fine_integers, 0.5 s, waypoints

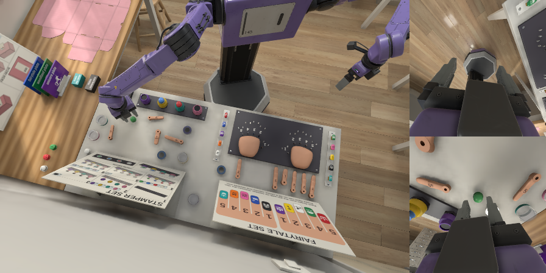R 362 -629 45, 0 1 -100, 40 -92 -1, 40. L 400 308 165, 0 0 -100, 40 -92 0, 94. Base. Camera 793 -324 984, -29 2 -96, 14 99 -3
36244,-62892,4524,-30695,-6387,11,4029,40019,30811,16535,30748,6395,-49,9400,0,0,0

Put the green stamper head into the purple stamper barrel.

36351,-62976,1643,-30731,-6414,-19,4029,40002,30825,16550,30751,6399,-54,9400,0,1,0
